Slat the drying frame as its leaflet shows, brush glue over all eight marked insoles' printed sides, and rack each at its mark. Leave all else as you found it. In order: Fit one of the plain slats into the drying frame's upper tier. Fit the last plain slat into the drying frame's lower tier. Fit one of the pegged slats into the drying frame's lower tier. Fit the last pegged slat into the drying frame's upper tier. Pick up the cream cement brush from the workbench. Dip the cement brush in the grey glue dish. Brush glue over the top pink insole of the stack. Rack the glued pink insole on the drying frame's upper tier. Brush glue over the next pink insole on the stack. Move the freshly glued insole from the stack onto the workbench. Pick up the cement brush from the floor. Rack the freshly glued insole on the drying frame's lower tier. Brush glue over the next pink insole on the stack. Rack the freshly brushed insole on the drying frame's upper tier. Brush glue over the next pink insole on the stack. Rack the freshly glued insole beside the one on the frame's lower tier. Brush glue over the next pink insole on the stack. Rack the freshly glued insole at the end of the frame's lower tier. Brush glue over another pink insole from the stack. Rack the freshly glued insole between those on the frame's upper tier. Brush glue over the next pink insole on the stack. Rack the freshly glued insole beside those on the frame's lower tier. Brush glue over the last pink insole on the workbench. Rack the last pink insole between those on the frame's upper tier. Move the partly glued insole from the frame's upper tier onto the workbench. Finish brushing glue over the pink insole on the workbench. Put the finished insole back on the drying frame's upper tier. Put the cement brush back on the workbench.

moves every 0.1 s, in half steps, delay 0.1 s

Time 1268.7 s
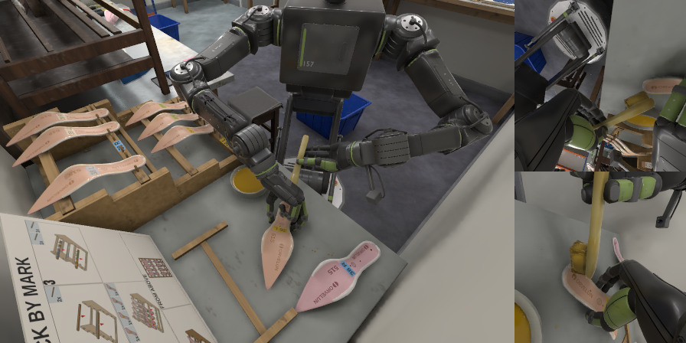C548 R513643334486589456597503475040t517518625i521573625m504573627r490540566l478539560e451590418 L527623367404517524473418450003t514459622i519442626m504439625r487440620l472436609e632604379

hold
hold
hold
hold
hold
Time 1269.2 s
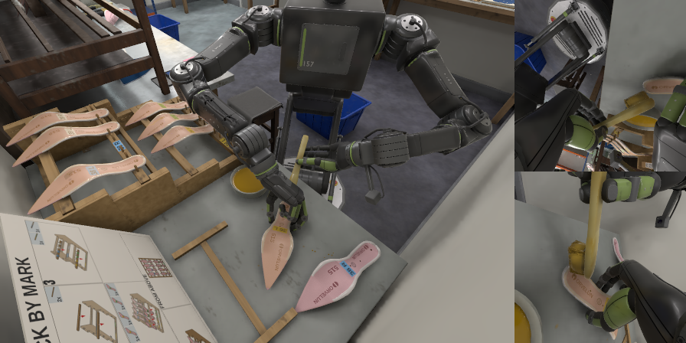C548 R513643334486589456597503475040t517518625i521573625m504573627r490540566l478539560e451590419 L527623367404517524473418450003t514459622i519442626m504439625r487440620l472436609e632604379

hold
hold
hold
hold
hold
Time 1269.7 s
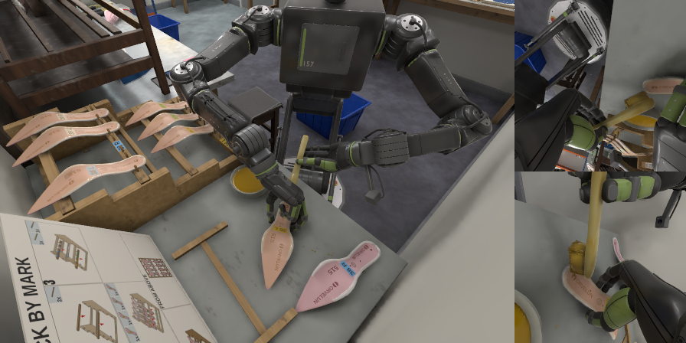C548 R513643334486589456597503475040t517518625i521573625m504573627r490540566l478539560e451590419 L527623367404517524473418450003t514459622i519442626m504439625r487440620l472436609e632604379

hold
hold
hold
hold
hold
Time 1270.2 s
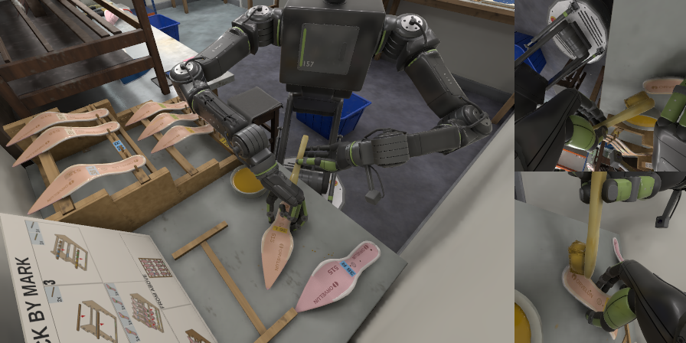C548 R513643334486589456597503475040t517518625i521573625m504573627r490540566l478539560e451590419 L527623367404517524473418450003t514459622i519442626m504439625r487440620l472436609e632604379

hold
hold
hold
hold
hold
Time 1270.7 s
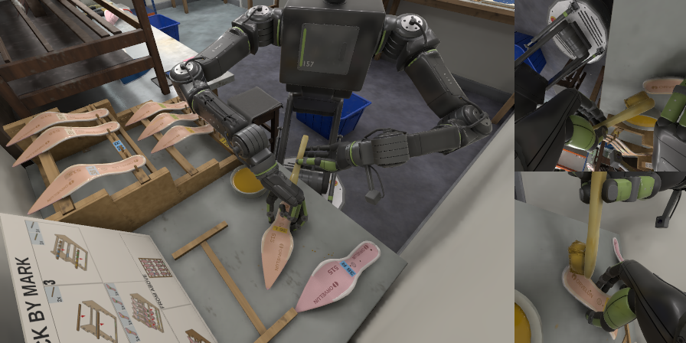C548 R513643334486589456597503475040t517518625i521573625m504573627r490540566l478539560e451590419 L527623367404517524473418450003t514459622i519442626m504439625r487440620l472436609e632604379

hold
hold
hold
hold
hold
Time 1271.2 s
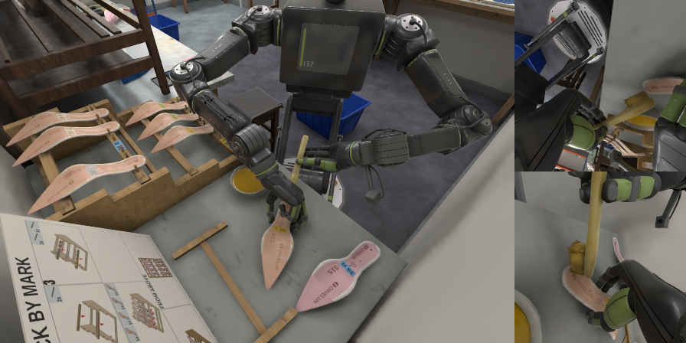C548 R513643334486589456597503475040t517518625i521573625m504573627r490540566l478539560e451590419 L527623367404517524473418450003t514459622i519442626m504439625r487440620l472436609e632604379

hold
hold
hold
hold
hold
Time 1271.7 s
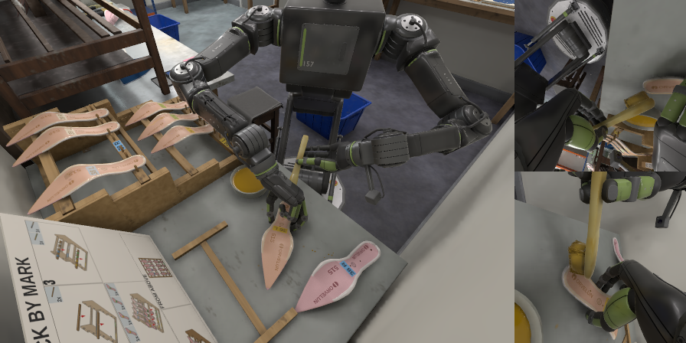C548 R513643334486589456597503475040t517518625i521573625m504573627r490540566l478539560e451590419 L527623367404517524473418450003t514459622i519442626m504439625r487440620l472436609e632604379

hold
hold
L500492516
L502486531502500504500
L508480536
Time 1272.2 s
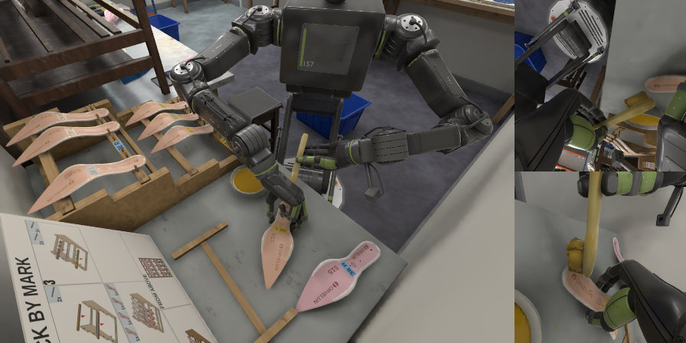C548 R513643334486589456597503475040t517518625i521573625m504573627r490540566l478539560e451590419 L527622370404516524474417450003t514459622i519442626m504439625r487440620l472436609e633604379

R500496503 L514474533
R499482502 L508480521
R494462500
R483436498
R473420503500502500500e485456505
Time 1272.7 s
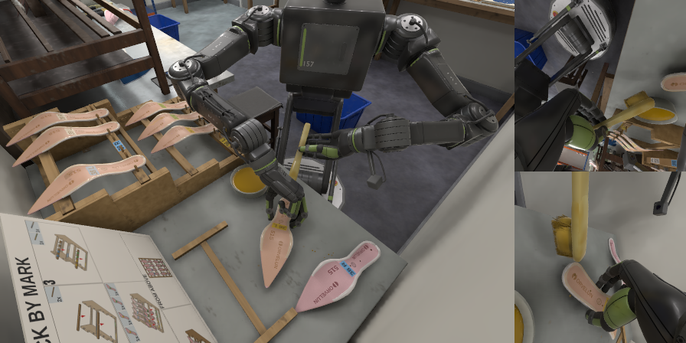C548 R511636334486589456597503475040t517518625i521573625m504573627r490540566l478539560e450587419 L528619374404515524474418450003t514459622i519442626m504439625r487440620l472436609e636603380

R464420529499510502500
R460436561500518503500
R459450581500522506500
R459462589502524507500
R459470592502526504500 L500498503
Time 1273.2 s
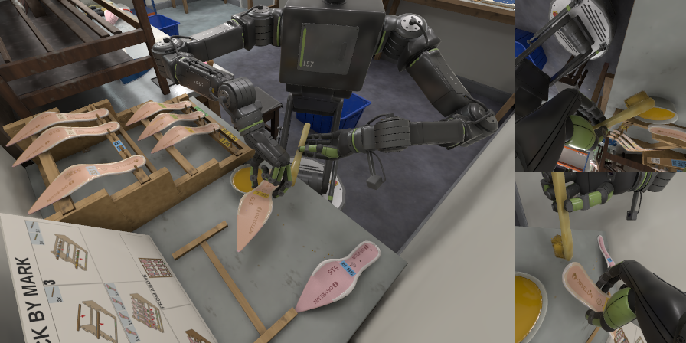C548 R500619349476588458591506459040t517518625i521573625m504573627r490540566l478539560e438577431 L528619374404515524474417450003t514459622i519442626m504439625r487440620l472436609e636603380

R457474592502528504500
R455478591503526503500
R451482590502526501500 L497498503498500499500
R448488587503528500500 L482496508494502498500
R444492589503528497500 L459494517488504495500
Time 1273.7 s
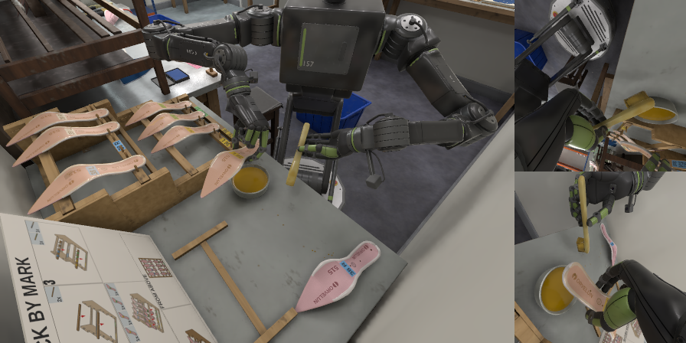C548 R487614374465587467578508437040t517518625i521573625m504573627r490540566l478539560e427574453 L526619375404516524473417451003t514459622i519442626m504439625r487440620l472436609e634603379

R441494586504528495500 L432492526482506490500
R439500585501526496500 L413490533476508487500
R436518577496516499500 L407494536474510488500
R436534564489504504500 L414502534476508487500
R449538546488496505500 L441526525484506491500
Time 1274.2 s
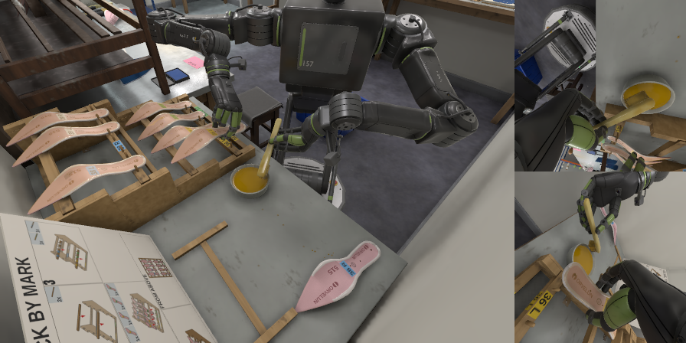C548 R469617395461587470566503425040t517518625i521573625m504573627r490540566l478539560e424575486 L504618383409532527461412472003t514459622i519442626m504439625r487440620l472436609e611596373

R468530528489492506500 L471548512491502495500
R485516511 L493554502496500499500
R497504503 L503546500
L504526498
L502504501
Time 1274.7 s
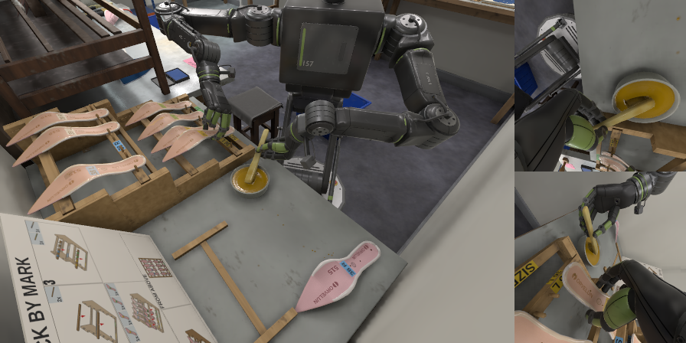C548 R464621399460584464568502427040t517518625i521573625m504573627r490540566l478539560e426574496 L500630384410535526459412476003t514459622i519442626m504439625r487439620l472436609e607600374

L502474501
L502452501
L502448501
L503454503
L503472503
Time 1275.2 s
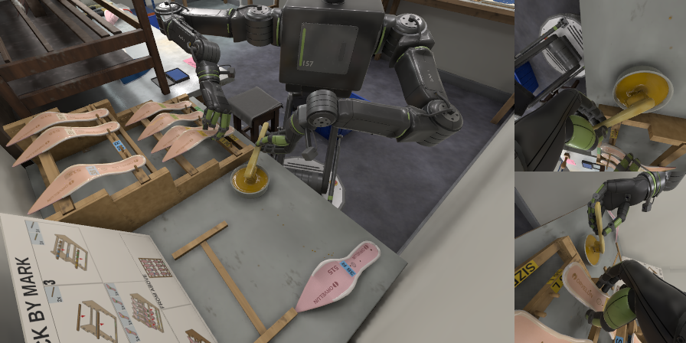C548 R464621399460585464568502427040t517518625i521573625m504573627r490540566l478539560e426574496 L500620385410535526459412476003t514459622i519442626m504439625r487440620l472436609e606595372

hold
hold
hold
hold
hold
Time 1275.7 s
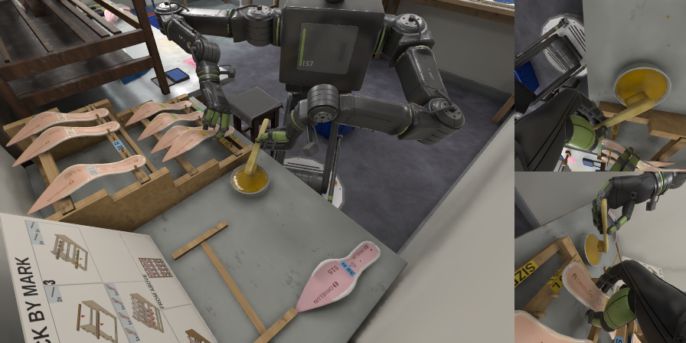C548 R464621399460585464568502427040t517518625i521573625m504573627r490540566l478539560e426574496 L500619385410535526459412476003t514459622i519442626m504439625r487440620l472436609e606595372

R506498500 L504496501
hold
hold
L503498500
hold
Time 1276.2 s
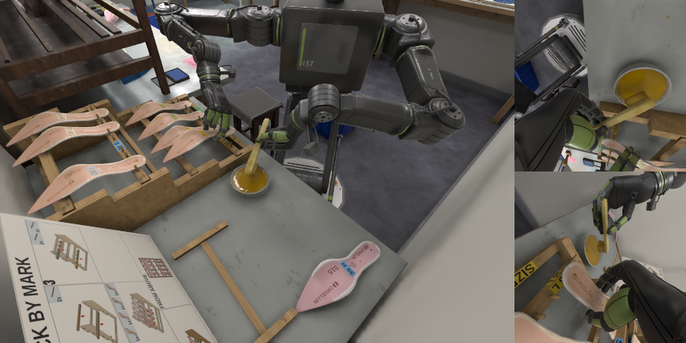C548 R464622399460585464568502427040t517518625i521573625m504573627r490540566l478539560e426574495 L500619384410535526459412476003t514459622i519442626m504439625r487440620l472436609e606595372

hold
hold
hold
hold
hold
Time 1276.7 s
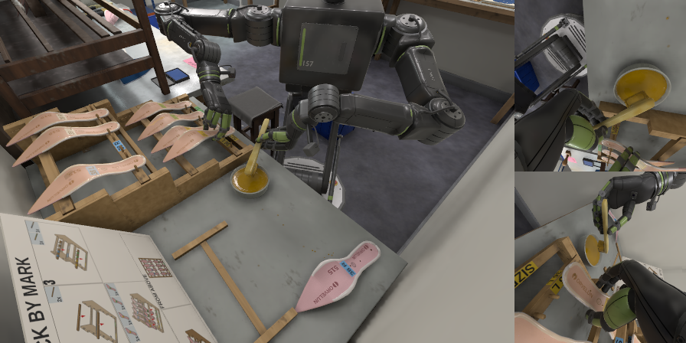C548 R464622399460585464568502427040t517518625i521573625m504573627r490540566l478539560e426574495 L500619384410535526459412476003t514459622i519442626m504439625r487440620l472436609e606595372

hold
hold
hold
hold
hold
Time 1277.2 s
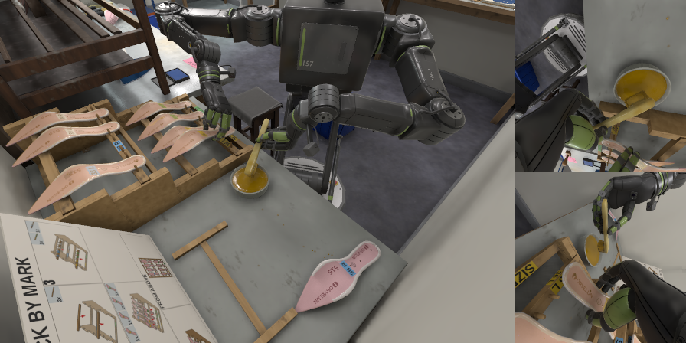C548 R464622399460585464568502427040t517518625i521573625m504573627r490540566l478539560e426574495 L500619384410535526459412476003t514459622i519442626m504439625r487440620l472436609e606595372

hold
R502512501500500503500
R503528500502500507500
R504534501
R502530501
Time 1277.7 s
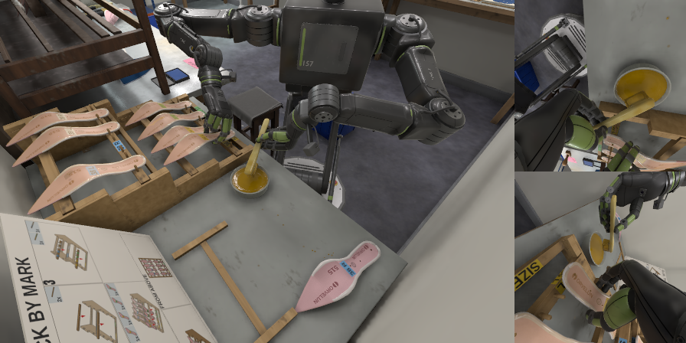C548 R464627399458584465568504427040t517518625i521573625m504573627r490540566l478539560e426575494 L500619384410535526459412476003t514459622i519442626m504439625r487440620l472436609e606595372

R502524501
R503514503
R504506501
hold
R502498501
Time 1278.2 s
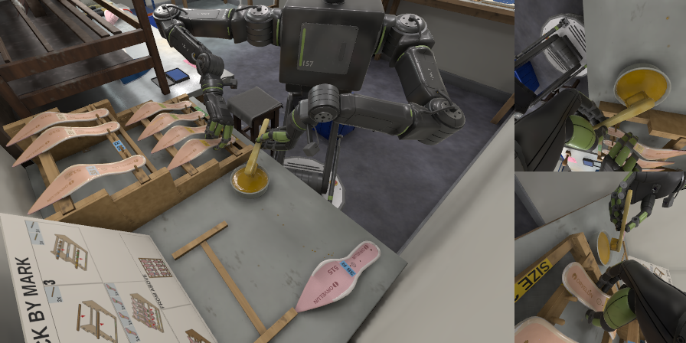C548 R464631399458584465568504427040t517518625i521573625m504573627r490540566l478539560e425575493 L500619384410535526459412476003t514459622i519442626m504439625r487440620l472436609e606595372

hold
hold
hold
Rt498492500i500508500m500508500
Rt497485499i499511500m500510500
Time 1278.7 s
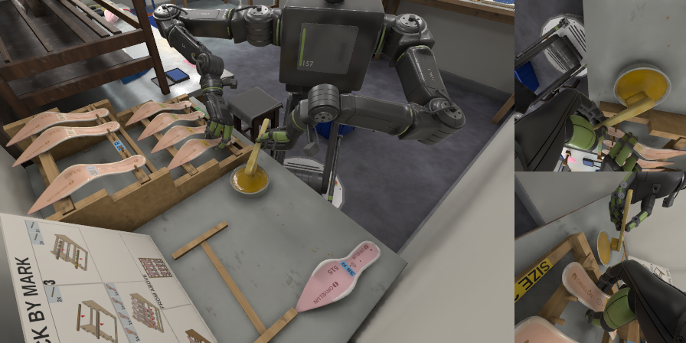C548 R464631399458584465568504427041t517517625i521574625m504574627r490540566l478539560e426575493 L500619384410535526459412476003t514459622i519442626m504439625r487440620l472436609e606595372

Rt496483499i499513500m500510500
Rt498490499i500510500m500509500
Rt499502500i501503500m500504499
Rt500507500i501499500m500501499
Rt501507500
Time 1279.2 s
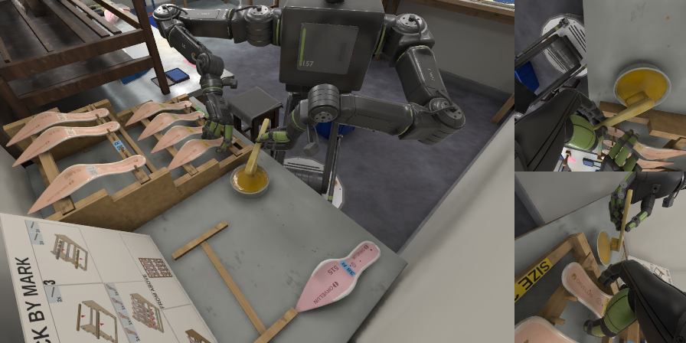C548 R464631399458584465568504427065t514506624i521586625m504585626r490540566l478539560e426575493 L500619384410535526459412476003t514459622i519442626m504439625r487440620l472436609e606595372

Ri500498500
Rt500502500
hold
hold
hold
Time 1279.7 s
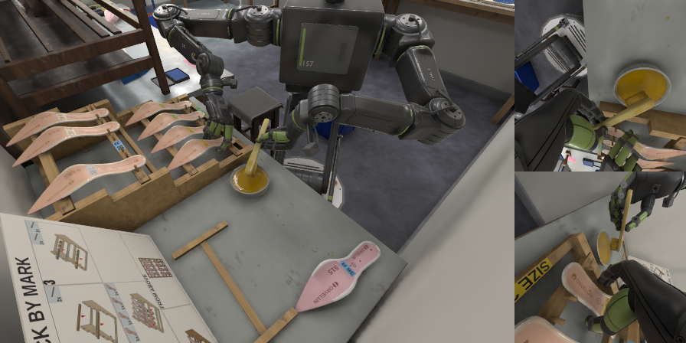C548 R464631399458584465568504427060t514510624i521584625m504585626r490540566l478539560e426575493 L500619384410535526459412476003t514459622i519442626m504439625r487440620l472436609e606595372

hold
hold
hold
hold
hold
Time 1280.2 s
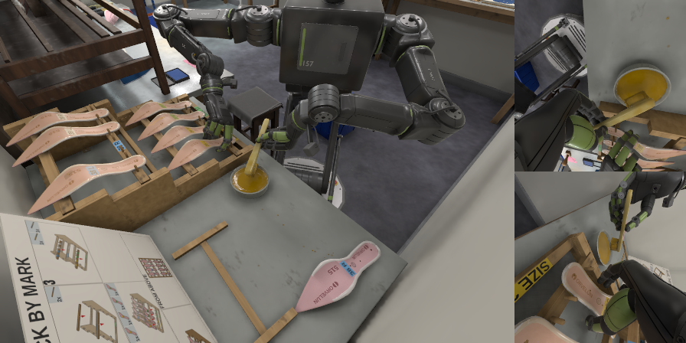C548 R464631399458584465568504427059t514510624i521584625m504585626r490540566l478539560e426575493 L500619384410535526459412476003t514459622i519442626m504439625r487440620l472436609e606595372

hold
hold
hold
hold
hold
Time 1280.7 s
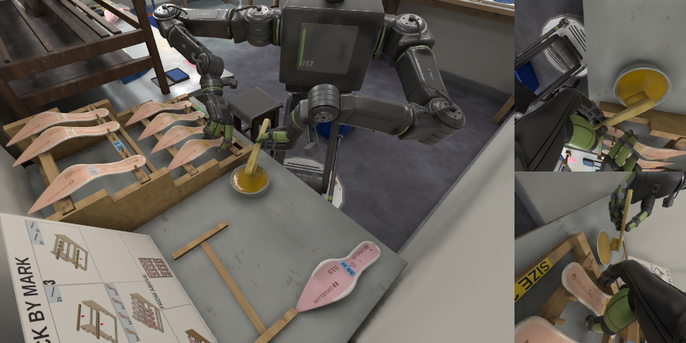C548 R464631399458584465568504427059t514510624i521584625m504585626r490540566l478539560e426575493 L500619384410535526459412476003t514459622i519442626m504439625r487440620l472436609e606595372

hold
hold
hold
hold
hold
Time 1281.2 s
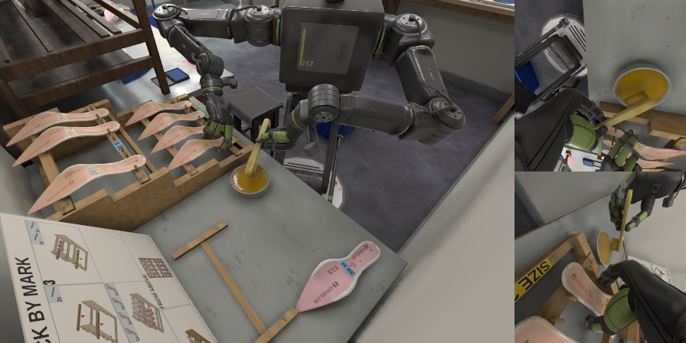C548 R464631399458584465568504427059t514510624i521584625m504585626r490540566l478539560e426575493 L500619384410535526459412476003t514459622i519442626m504439625r487440620l472436609e606595372

hold
hold
hold
hold
hold
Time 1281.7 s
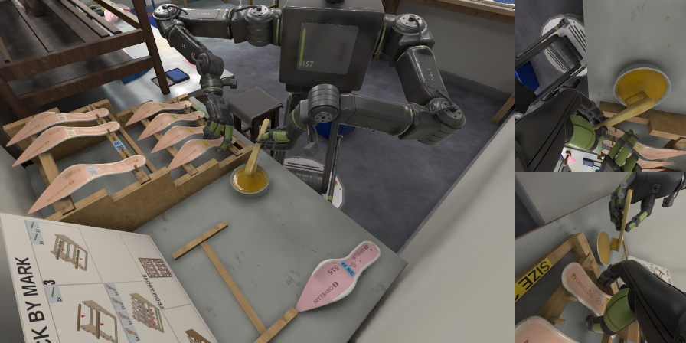C548 R464631399458584465568504427059t514510624i521584625m504585626r490540566l478539560e426575493 L500619384410535526459412476003t514459622i519442626m504439625r487440620l472436609e606595372

hold
hold
hold
R502470501t501505500i503493500m503492500 L507494482500492500500
R504444498i503490500m503490500 L514488462498484499500
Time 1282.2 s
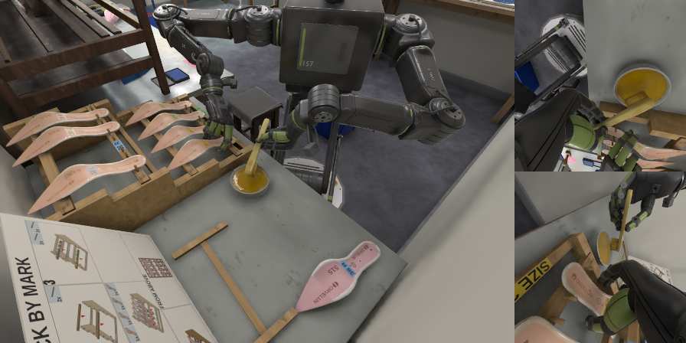C548 R464629399458584465568504427057t514511624i521583625m504583626r490540566l478539560e426575493 L500619383409535524459412475003t514459622i519442626m504439625r487440620l472436609e607594372

R511426481501498490500t501505500i502496500m502495499 L520480441496474499500
R520422459500496479500t501504500i501496500m500496499 L523478425494468498500
R523434443502494470500t500504500i500498500m500498500 L525476416494464498500
R528452434501492466500 L525478416495462496500
R541460429501490466500t500506500i500497500m500497500r500500499l501500499e494494431 L525480413495462496500e510488498
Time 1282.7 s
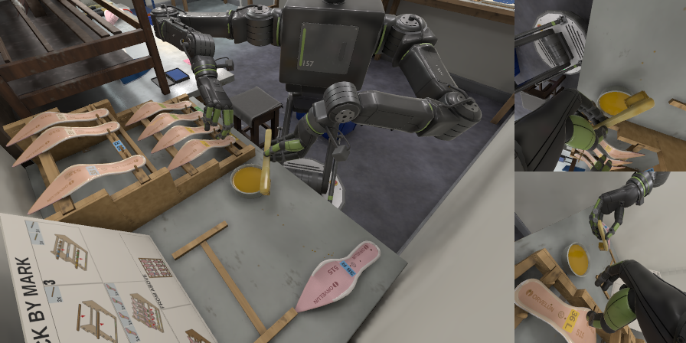C548 R470612387477591465571491430042t515518624i524575625m506575625r490540566l478539560e424575483 L506614361407538495466412467003t514459622i519442626m504439625r487440620l472436609e613589371

R555466431498488472500t500501500i500499500m500499500r499500500l501500500 L524482415494462498500e511476496
R576484449493486486500t501507499i500496499m500496499r500500499l500500499 L524488418494464498500
R596506469490484502500t500499500i500501500m500501500r500500501l500500501 L525492416493464496500
R604520490488484516500 L524498418493462496500
R608530504488484526500 L523502416494462498500
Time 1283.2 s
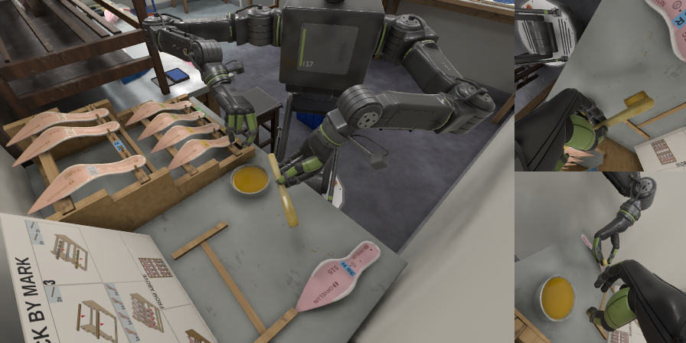C548 R491611374489590458579482441038t515521624i524573625m506574625r490540566l479539560e425575462 L513612336416539461476411462003t514459622i519442626m504439625r487440620l472436609e615584370

R608536510485486532500 L523506416494462498500
R606536510485486532500r500500499l500500499e537514391 L523510416494464498500
R604534509485484529500e556518384 L521510418494464498500
R605534507484486531500e570524378 L520508422495466496500
R603534497483486528500e587528382 L516506442497474497500
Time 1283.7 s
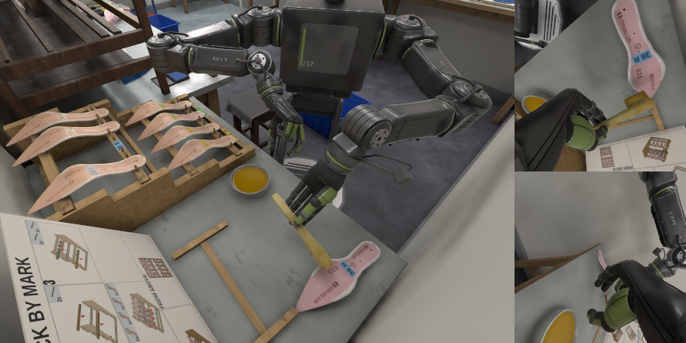C548 R519620376471578444589500454040t515520624i524574625m506574625r490540566l478539559e438580431 L519614312435539434487409460003t514459622i519442626m504439625r487440620l472436609e610582370

R601532482480486525500e595530394 L510504464497484500500
R592530461477490520500e593532414 L506500484497492500500
R584526443475492513500e585532436
R572518430476492506500e569528457
R564516421475492502500e559528469 L499498504
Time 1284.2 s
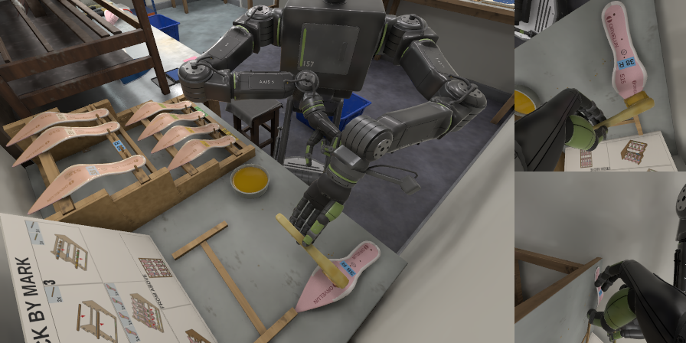C548 R543627363466559427592505462040t515520624i524574625m506574625r490540566l478539559e462588410 L521615306441538429490409460003t514459622i519442626m504439625r487440620l472436609e608582370

R560516417475494502500e556530475
R558516415475494502500e559530478
R558516415475494502500e560528480
R558516415475494502500e561530484
R559516414475494502500e566530488
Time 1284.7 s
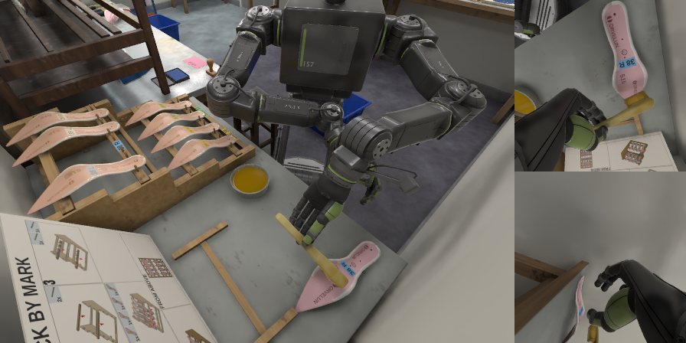C548 R561631339469539414594499466040t515520624i524574625m506574625r490540566l478539559e480596403 L521615307441538429490409460003t514459622i519442626m504439625r487440620l472436609e608582370

R557518414476494500500e572530491
R550520419477494499500e568544501
R540526424479494500500e566564515
R519534442e550562522
R498538466
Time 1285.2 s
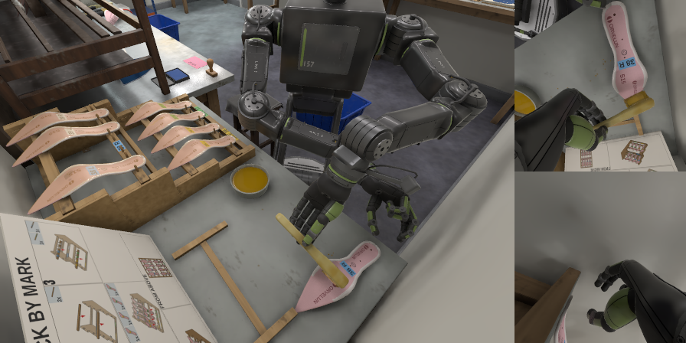C548 R574638318472523407595494470040t515520624i524574625m506574625r490540566l478539559e499608405 L521615306441538429490409460003t514459622i519442626m504439625r487440620l472436609e608581370

R492524485
hold
R494498500
hold
hold
